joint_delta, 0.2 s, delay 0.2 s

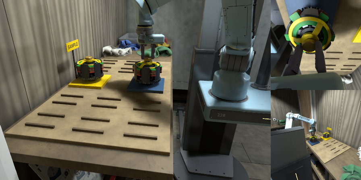R joints 18 45 -92 120 25 84 10, 137 -380 146, 1 0 -100, 25 -97 0, 29. Torso joints 425. Base. Camera 919 -283 343, -90 -15 -41, -17 99 0

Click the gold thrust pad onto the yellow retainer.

R500501501504510494498472 B500500500
